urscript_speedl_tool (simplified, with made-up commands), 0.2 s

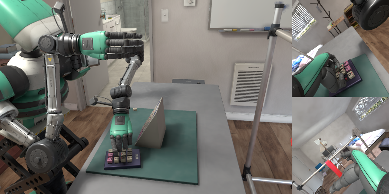R -57 135 686, 84 13 52, 54 -15 -83, 96, tips 15 -12 123, 21 106 124, 4 106 125, -13 107 122, -28 104 102. L -119 527 649, -2 99 -16, -5 16 99, 10, tips 18 -29 107, 18 -63 109, 6 -44 66, -10 -41 58, -21 -41 53. Camera 575, -2 43 90, 100 4 0

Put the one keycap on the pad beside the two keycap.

right: speedl(in_tool([0.000, 0.000, 0.000, 0.00, 0.00, 0.00]), a=5)
right: rq_move(0)
right: set_thumb([0.000, 0.000, 0.000])
right: set_index([0.000, 0.000, 0.000])
right: set_middle([0.000, 0.000, 0.000])
right: set_ring([0.000, 0.000, 0.000])
right: set_little([0.000, 0.000, 0.000])
left: speedl(in_tool([-0.008, 0.030, -0.079, -0.01, 0.04, 0.25]), a=5)
left: rq_move(221)
left: set_thumb([0.000, 0.000, -0.005])
left: set_index([0.000, 0.000, 0.000])
left: set_middle([0.000, 0.000, 0.015])
left: set_ring([0.000, 0.000, 0.000])
left: set_little([0.000, 0.005, 0.006])
